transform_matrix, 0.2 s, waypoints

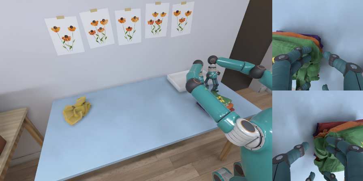R 579 -47 98, -30 6 -95, -95 -8 30, 39, tips 0 -29 146, 12 28 147, -12 27 147. L 568 71 95, -29 -6 -96, 95 8 -29, 27, tips 0 22 145, 12 -22 146, -12 -22 146. Base. Camera -162 796 843, 77 -21 -60, -31 -95 -6
right matrix: 0.060 -0.951 -0.302 0.579 -0.995 -0.082 0.060 -0.047 -0.081 0.297 -0.952 0.098; gripper: 0.039; thumb: 0.000 -0.029 0.146; index: 0.012 0.028 0.147; middle: -0.012 0.027 0.147
left matrix: -0.090 0.954 -0.287 0.568 0.995 0.077 -0.055 0.071 -0.030 -0.290 -0.956 0.095; gripper: 0.027; thumb: 0.000 0.022 0.145; index: 0.012 -0.022 0.146; middle: -0.012 -0.022 0.146
base: 0.000 0.000 0.000

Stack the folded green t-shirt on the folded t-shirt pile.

right matrix: 0.062 -0.960 -0.274 0.594 -0.995 -0.080 0.057 -0.046 -0.077 0.269 -0.960 0.099; gripper: 0.040; middle: -0.012 0.028 0.147
left matrix: -0.089 0.961 -0.262 0.584 0.995 0.077 -0.055 0.072 -0.033 -0.266 -0.963 0.096; gripper: 0.039; thumb: 0.000 0.029 0.145; index: 0.012 -0.028 0.147; middle: -0.012 -0.028 0.147
